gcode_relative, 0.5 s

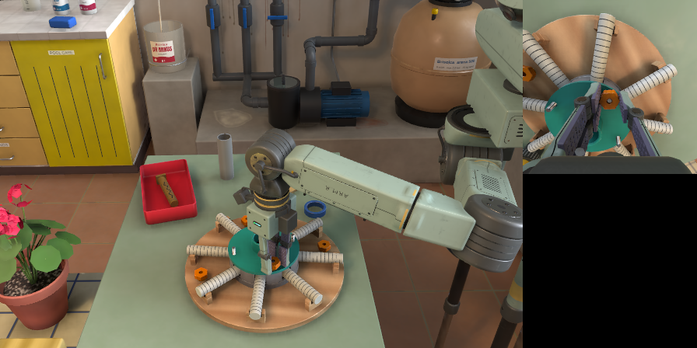R 652 218 86, 0 0 -100, 59 80 0, 26. Base. Camera 626 929 775, 5 -83 -56, -100 -4 -2

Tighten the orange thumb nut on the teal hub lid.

G91 G1 X-0.5 Y-0.5 Z-0.2 A0.0 B0.0 C-35.0 S16.4
